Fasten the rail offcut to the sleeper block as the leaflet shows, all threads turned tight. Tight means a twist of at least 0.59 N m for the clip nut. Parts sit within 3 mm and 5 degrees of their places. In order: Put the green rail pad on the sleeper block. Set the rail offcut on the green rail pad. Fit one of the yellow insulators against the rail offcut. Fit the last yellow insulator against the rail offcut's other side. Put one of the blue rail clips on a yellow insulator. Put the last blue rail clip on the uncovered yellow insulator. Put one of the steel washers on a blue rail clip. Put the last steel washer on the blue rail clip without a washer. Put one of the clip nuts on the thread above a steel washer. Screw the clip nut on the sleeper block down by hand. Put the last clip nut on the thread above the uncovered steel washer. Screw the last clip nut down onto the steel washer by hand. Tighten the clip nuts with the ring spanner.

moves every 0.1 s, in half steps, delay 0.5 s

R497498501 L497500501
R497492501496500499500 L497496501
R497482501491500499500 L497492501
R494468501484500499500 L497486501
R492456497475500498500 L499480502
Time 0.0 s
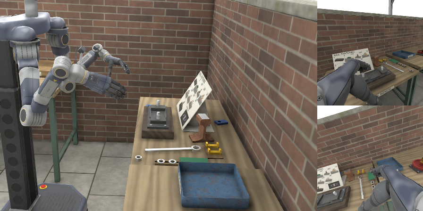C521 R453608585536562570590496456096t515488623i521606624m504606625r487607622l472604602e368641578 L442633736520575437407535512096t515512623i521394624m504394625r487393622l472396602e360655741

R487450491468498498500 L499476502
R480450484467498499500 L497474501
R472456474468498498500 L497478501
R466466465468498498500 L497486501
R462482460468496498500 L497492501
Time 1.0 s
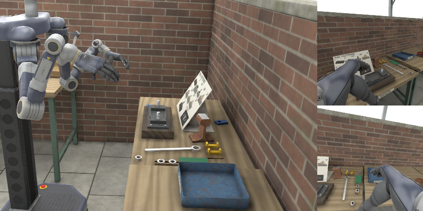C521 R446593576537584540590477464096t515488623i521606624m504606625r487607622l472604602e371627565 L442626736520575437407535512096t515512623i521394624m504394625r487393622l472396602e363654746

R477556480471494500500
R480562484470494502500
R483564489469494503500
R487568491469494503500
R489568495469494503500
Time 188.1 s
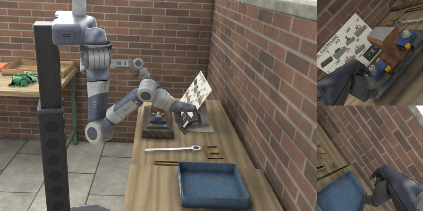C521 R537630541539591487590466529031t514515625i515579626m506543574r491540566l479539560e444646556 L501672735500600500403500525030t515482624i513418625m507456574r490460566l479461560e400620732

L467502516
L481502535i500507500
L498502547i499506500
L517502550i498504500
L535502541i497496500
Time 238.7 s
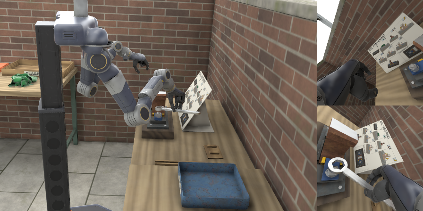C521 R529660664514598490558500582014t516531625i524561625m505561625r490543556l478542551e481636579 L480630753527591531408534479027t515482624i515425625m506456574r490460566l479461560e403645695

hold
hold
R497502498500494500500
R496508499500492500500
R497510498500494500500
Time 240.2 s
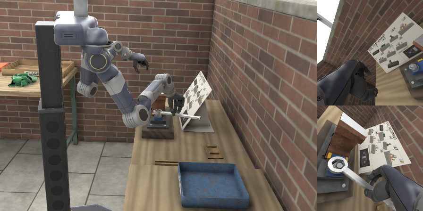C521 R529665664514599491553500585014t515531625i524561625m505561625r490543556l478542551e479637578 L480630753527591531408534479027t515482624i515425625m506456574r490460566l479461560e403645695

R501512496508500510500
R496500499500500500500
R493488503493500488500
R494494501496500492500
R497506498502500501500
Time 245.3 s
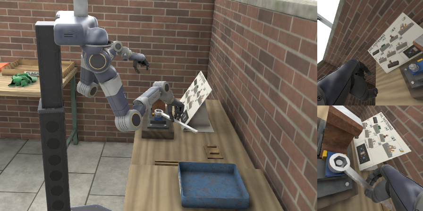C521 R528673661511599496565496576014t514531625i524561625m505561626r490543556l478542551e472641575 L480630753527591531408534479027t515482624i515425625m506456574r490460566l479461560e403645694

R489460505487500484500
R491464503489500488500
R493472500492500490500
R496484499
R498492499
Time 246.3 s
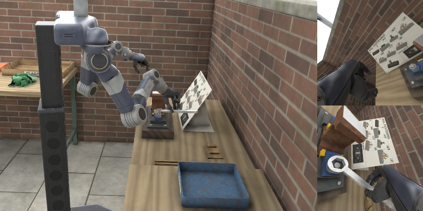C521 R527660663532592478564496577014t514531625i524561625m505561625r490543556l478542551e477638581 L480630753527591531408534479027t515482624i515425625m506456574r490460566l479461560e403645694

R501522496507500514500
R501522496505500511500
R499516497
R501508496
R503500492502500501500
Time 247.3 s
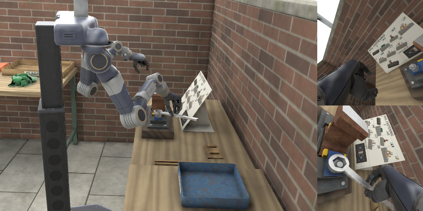C521 R527666663525595481564498577014t514531625i524561625m505561625r490543556l478542551e476638580 L480630753527591531408534479027t515482624i515425625m506456574r490460566l479461560e403645695

R501512496509500508500
R496500499499500497500
R492490502492500490500
R493494503496500495500
R498504499502500501500
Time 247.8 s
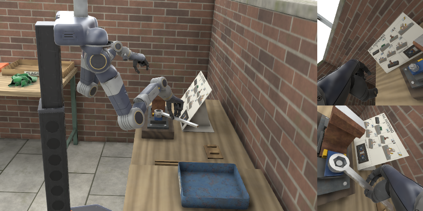C521 R528670661515598490564498577014t515531625i524561625m505561625r490543556l478542551e474640577 L480630753527591531408534479027t515482624i515425625m506456574r490460566l479461560e403645695

R498506496
R498500496502500501500
hold
hold
R497482501491500492500
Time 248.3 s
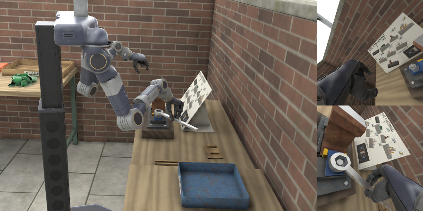C521 R528671662515598490565497576014t514531625i524561625m505561625r490543556l478542551e473640577 L480630753527591531408534479027t515482624i515425625m506456574r490460566l479461560e403645695

R494468501484500484500t503520493i498488496
R493464503482500483500
R492464502481500482500
R491462503482500483500
R488460507485498483500
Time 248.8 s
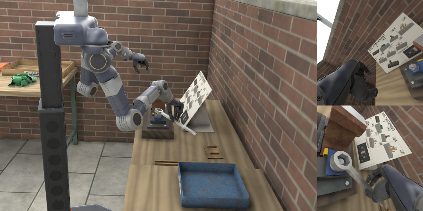C521 R528673661514599492565497576013t514532624i524561625m505559625r490543556l478542551e473641576 L480630753527591531408534479027t515482624i515425625m506456574r490460566l479461560e403645695

R489464505489500488500
R493472503493500493500
R497484501496500495500
Rm500493497e507494500
hold
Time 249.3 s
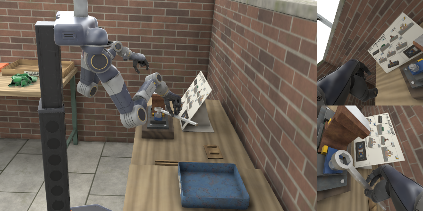C521 R527664662529593476564500576013t515532624i524562626m505559625r490543556l478542551e477638581 L480630753527591531408534479027t515482624i515425625m506456574r490460566l479461560e403645695

R498496496
hold
hold
R499496502499496497500
R501498506496490495500
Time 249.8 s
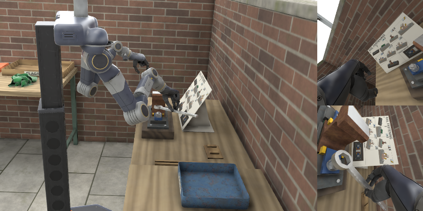C521 R527659663536588470564500577013t515532624i524562626m506559625r490543556l478542551e480636584 L480630753527591531408534479027t515482624i515425625m506456574r490460566l479461560e403645695

R503498507496486492500
R503496507494484491500
R499496504497488493500
R500496500
hold
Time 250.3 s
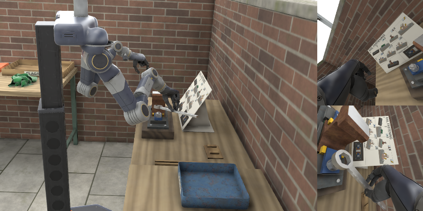C521 R527659663537588470562500578013t515532624i524562626m506559625r490543556l478542551e480635584 L480630753527591531408534479027t515482624i515425625m506456574r490460566l479461560e403645694

R498496499498500499500i498486495
hold
R497496498
hold
hold
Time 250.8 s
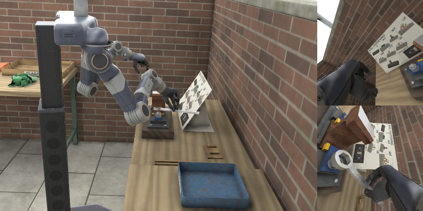C521 R528659665545585471555499584013t515532624i524562626m506559625r490543556l478542551e480635583 L480630753527591531408534479027t515482624i515425625m506456574r490460566l479461560e403645694

R496504495501504498500
R496512495501506498500
R495514497501504498500
R497512498
R498512496
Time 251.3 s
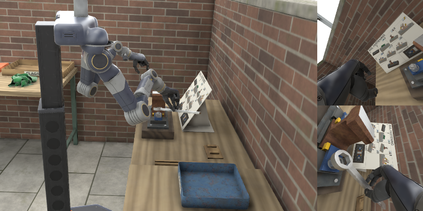C521 R528659665545584471555500584013t515532624i525561626m506559625r490543556l478542551e481635583 L480630753527591531408534479027t515482624i515425625m506456574r490460566l479461560e403645694

R499512497
R502506494
R504502493
R506504492506500506500
R504512493510502514500
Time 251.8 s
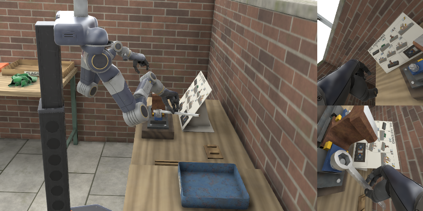C521 R528663665545584470557499582013t515532624i525561626m506559625r490543556l478542551e479636583 L480630753527591531408534479027t515482624i515425625m506456574r490460566l479461560e403645694

R504516493512500515500
R502518494512500515500
R502516494511500512500
R499510497507500507500
R496498499498500499500
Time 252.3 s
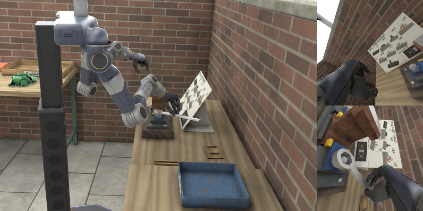C521 R529666664543586471557499582013t515532624i525561626m506559625r490543556l478542551e478637581 L480630753527591531408534479027t515482624i515425625m506456574r490460566l479461560e403645694

R492488502492500490500
R494494501497500493500
R498506499502500501500
R501506496
Rt504520494i497486495m500493497
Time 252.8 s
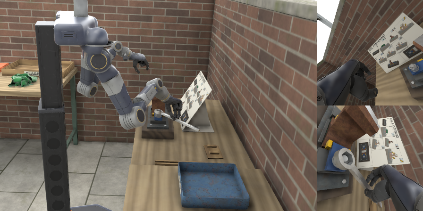C521 R530672663532593480558498582013t515532624i525561626m506559625r490543556l478542551e476639578 L480630753527591531408534479027t515482624i515425625m506456574r490460566l479461560e403645694

Rt504517494m500497498
R497496498i496484494
Rt503517494i497488496m500498500
R497502498502500501500t501509497m500498500
R499504497t499493504i501503503m501503504r500497510l501497508
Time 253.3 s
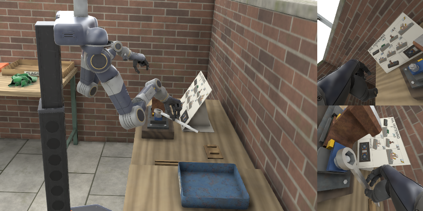C521 R529672663534591478558499581010t514534624i525562626m506555623r490543556l478542551e475639579 L480630753527591531408534479027t515482624i515425625m506456574r490460566l479461560e403645694

Rt499495504i501501502m501501503
Rt499497503i501498501m500499502
Rt500503501i500495500m500496501
Rt501508497i499495498m500496498r500501500
Rt502516494i498492497m499493496r500500497l500501498
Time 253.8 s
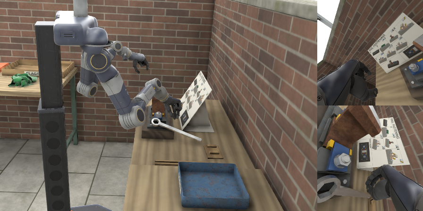C521 R529672664534592478558498582000t516545621i523554624m506553622r490543556l478541551e475639579 L480630753527591531408534479027t515482624i515425625m506456574r490460566l479461560e403645694

Rt502521491i498490496m499490495l501500497 Lt500503500i501496501m500500503
Rr500500497l501500497 Lt500511502i503487502m499497520
Rr500500497l501501497 Lt500522500i504480501m498476541
Rt502517492i497492496r500500497l501500498 Lt500525498i506476498m499453543
Rt502516493i497493497m498493496r500500497l500500498 Lt500519497i506485498m500450528
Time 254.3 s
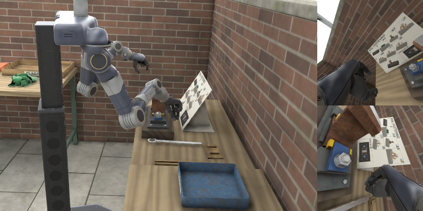C521 R529672663534592478558498582000t515542625i524552625m506552626r490540566l479539559e475639579 L480630753527591531408534479027t515482624i515425625m506456574r490460566l479461560e403645694

Rt502516492r500501497l500500498 Li505491498m502463509
Rt502516492l500501498 Lm501479501
Rr500501498l500501498 Lm501490500
Rt502514493i498492497r500501498 Li500499500
Rt501506497i499496499m501498499r500501497l500501498
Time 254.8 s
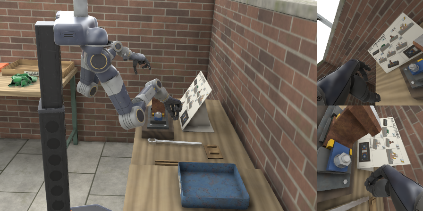C521 R529672663534592478558498582000t515545624i524550625m507550625r490540561l479540555e475639579 L480630753527591531408534479068t515502625i519403626m504434616r490460566l479461560e403645695

Rt500498500i501500500m501502501
Rr499501500l500501500
Rr500501502l500500502
Ri499499500r500500503l500499503
Rr500499503l501499503
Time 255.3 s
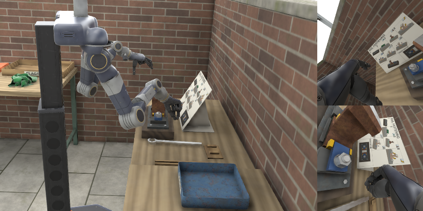C521 R529672663534592478558498582000t515547622i524552625m504549624r490541557l479540552e475639579 L480630753527591531408534479096t515512623i524394624m506394625r490460566l479461560e403645695

hold
hold
Rr500500501
hold
Ri499498499m501500500
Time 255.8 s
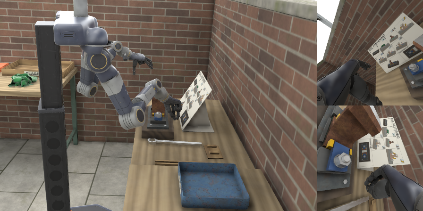C521 R529672663534592478558498582000t515544623i525552626m505551625r490541559l479540554e475639579 L480630753527591531408534479096t515512623i524396625m506394625r490460566l479461560e403645695

Rt499502500
Rm500499500
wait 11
R499484494506500499500 L505492482501508503500t500496501i500502500m500501500
R498468492514502500500e495504482 L516488462501516506500t500485502i500510501m500510500
R497456486522502500500i499498499 L524488444501520506500t500484501i500511500m500512500
R499470487514502500500 L516492458502514504500t500487500i500508499m500512500
R500490493 Lt500490500i500508499m500512500
Lt500486500i500511500m500512500
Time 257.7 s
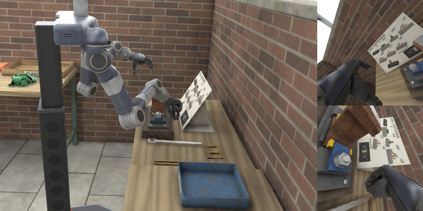C521 R529671663534592480558497581000t515544623i524552626m505551625r490541560l479540554e475639578 L480630752526592530407533481096t515511623i524397625m506394625r490460566l479461560e403645695

L497500501t500484500i500512500m500512500
L498498499i500512500m500512500
Lt500498500i500511500m500511500
Lt500499500i500505500m500505500
Lt500501500i500501500
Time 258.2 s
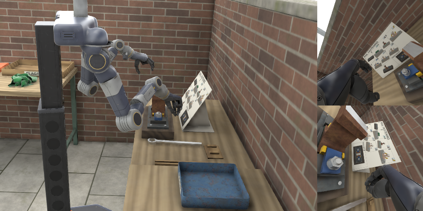C521 R529665662533594488559489580000t515544623i524552625m505551625r490541560l479540554e473640575 L484628744527592529405530491061t515489625i524414625m506414625r490460566l479461560e403644698

Ri500497499 Lt501492499i500503500m500503499r500500499l500500499
R498490496503500499500 L502496489502504501500t500498500i500502500m500502500r500499500l500499500
R497476493510502499500 L508492474501510503500t500494499i500504499m500504499r500500499
R500458486517504500500 L518488452501518506500t499502500i500499500m500500501r500500501l500500501
R501438474524504500500 L528486430501526506500t500502500i500499500
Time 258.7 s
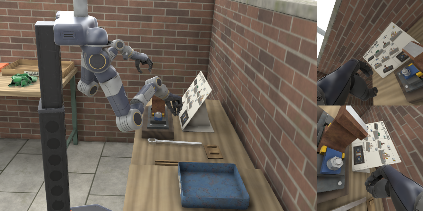C521 R529665662533594488559489580000t515544623i524552625m505551625r490541560l479540554e473640575 L484628744527592529405530491038t515480624i524427625m506427625r490460566l479461560e403644698

R502428458531506501500 L536492414501534503500m500499500
R502428443531508501500 L538500408502536501500
R502434429529508500500 L538506408501538498500e509500501
R503444417527508499500 L538512408499538494500e507504493
R504454411520510499500 L538516408499538494500e511506488
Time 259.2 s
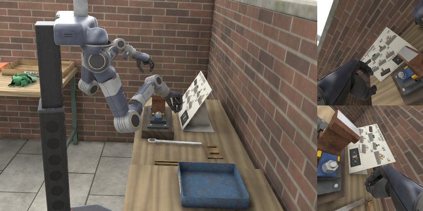C521 R529659660534594497560481577000t515544623i524551625m505551625r490541560l479540554e471641573 L487627737527593527404527501031t515476624i524429625m506429625r490460566l479461560e404643700

R504462408513512499500 L537518409499536497500e513504492
R505470407506512499500 L538524412501536498500e516500498
R504476404500514500500 L538528412501536498500e517500504
R504480404494514501500 L538530412504536498500e519498511
R504484404494514501500 L536534414504536498500
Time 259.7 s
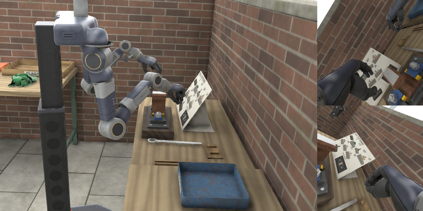C521 R530640640535591521566460563000t515544623i524551625m505551625r490541560l479540554e451647567 L500629709536592515412529538034t515477624i524429625m506429625r490460566l479461560e408643701

R504486404496514499500 L537538416504536498500
R504488404494514498500 L536544418504536498500
R504492404493516500500 L532550420506536499500
R505494402493516500500 L531554425507534497500
R504494404493514500500 L532558427507534500500
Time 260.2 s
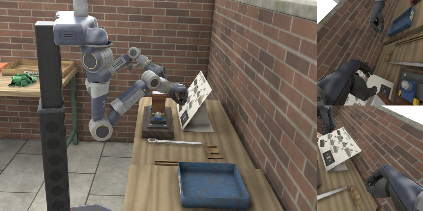C521 R532633617537591518573459555000t515544623i524551625m505551625r490541560l479540554e442648568 L510636686540591505428528564034t515477624i524429625m506429625r490460566l479461560e412643702

R504494404490514501500 L531564432510534507500
R504496404490516501500 L529572440511534512500
R504498404490516501500 L527578446514536519500
R504498404490516501500 L524584454515536524500e599454507
R506498405490516501500 L520590463513536528500
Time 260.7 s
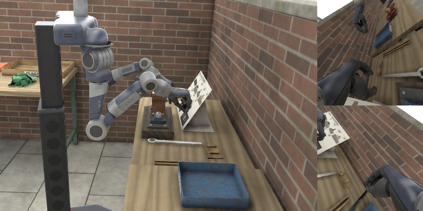C521 R534631587540592506581462545000t515544623i524551625m505551625r490541560l479540554e440648570 L521652662540591496457523587034t515477624i524429625m506429625r490460566l479461560e424640707

R504498404493514500500 L515588474512534529500
R503498406497514498500e515496471 L511578483509530530500
R503498420498512499500e511496473 L506560492504522522500
R501498445500508500500e508496481 L502536497503512514500
R497498472 L499518502500506507500
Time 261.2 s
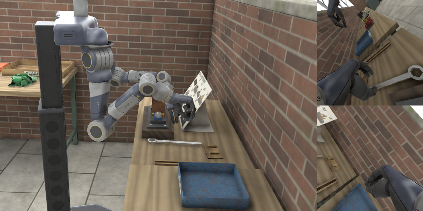C521 R536630559539592491587466536000t515544623i524551625m505551625r490541560l479540554e444648566 L527675648519598497487505599034t515477624i524429625m506429625r490460566l479461560e449629709

R498498489 L498506503
L496502502500500500500
hold
hold
hold
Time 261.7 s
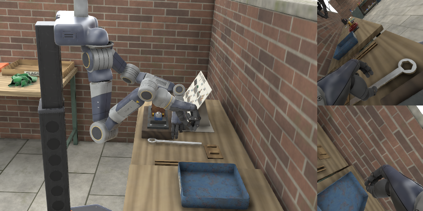C521 R537630540539591487590466529000t515544623i524551625m505551625r490541560l479540554e447647561 L529689645500600500505500600034t515477624i524429625m506429625r490460566l479461560e464622698

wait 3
R496498502500502500500
R495498504 L497500505
hold
L496498502
hold
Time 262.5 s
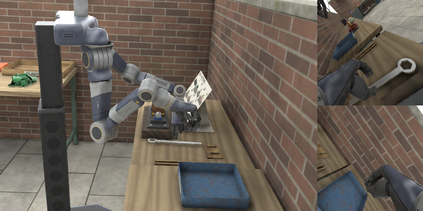C521 R537630540539591487590466529000t515544623i524551625m505551625r490541560l479540554e447647560 L529690645500600500505500600034t515477624i524429625m506429625r490460566l479461560e464622698

hold
Rt500501499 L498506503
L498516503502498501500
L496526502
L496532502
L496530502
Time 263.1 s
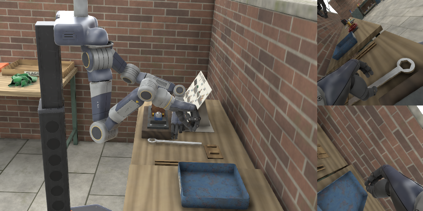C521 R537630541538591487590466528000t515544623i524551625m505551625r490541560l479540554e447647561 L529690645500600500505500600034t515477624i524429625m506429625r490460566l479461560e464622698

L498524503
L497514501
L497508501
L499504502
Rt499502500
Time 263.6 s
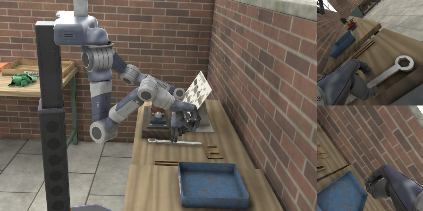C521 R537630541538591487590466528000t515543623i524551625m505550625r490541560l479540554e447647561 L528695646499600500504500600034t515477624i524429625m506429625r490460566l479461560e464623696

hold
Lt499502500
Lt499497500i500504500m500503500
Lt500496500m500504500
Li500505500m500504500
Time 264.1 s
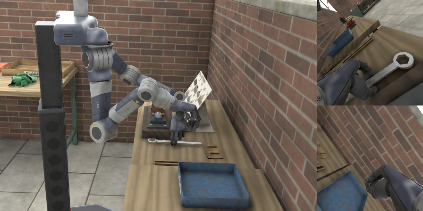C521 R537630541538591487590466528000t515543623i524551625m505550625r490541560l479540554e447647561 L528700646499600501504499600033t515477624i524429625m506429625r490460566l479461560e465624694

Lt500497500i500505500m500504500
Lt500497500i500505500m500504500
Lt500497500i500505500m500504500
Lt500497500i500505500m500504500
Lt500497500i500501500m500499500
L496500502t500497500m500499500
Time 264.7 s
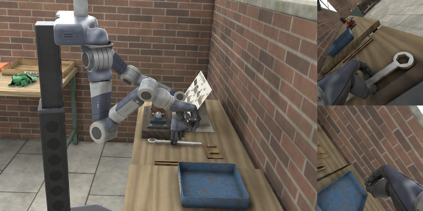C521 R537630541538591487590466528000t515544624i524551625m505550625r490541560l479540554e447647561 L528700646500600500504500600026t515473624i524432625m506433625r490460566l479461560e465624694

Lt500497499i499504499m500503499r500500499l500500499
Lt501491497i499508498m500507498r500500497l500500498
Lt502484494i498512496m500510496l501500497
Lt502482494r500500497
Li498511497r500500497l501499497
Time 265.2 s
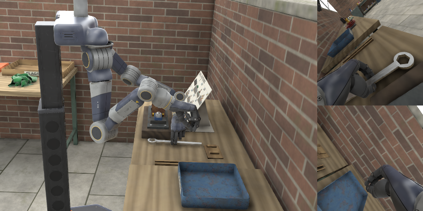C521 R537630541538591487590466528000t515544624i524551625m505550625r490541560l479540554e447647561 L528699646500600500504500600019t515469624i524436626m506435625r490460566l479461560e465624694

Lm499508497r500500497
Lr500500497l500500498
Lr500500497l500500498
hold
L499492502r500499497l500499498
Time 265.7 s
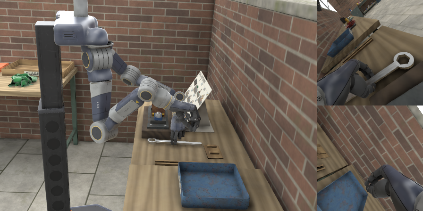C521 R537630541538591487590466528000t515544624i524551625m505550625r490541560l479540554e447647561 L528700646499600500504500600015t515468624i523438625m507438625r490460562l479461557e464624694

L499484502501498498500
L497464501498496499500
L497442501500494500500i499510496r499499499l500499499
L501420503500488500500e493490539
L502400504500480500500e491486545
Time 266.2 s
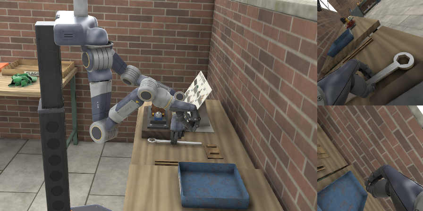C521 R537630541538591487590466528000t515544624i524551625m505550625r490541560l479540554e447647561 L528699646499600500504500600015t515469624i523439626m506438625r490460559l479460554e464624694

L503394509502472501500r500498499l500499499e491486542
L507394514502468501500e494482537
L509396518502466501500e499478533
L513396521502466501500e504474529
L512398525501468503500e508470527
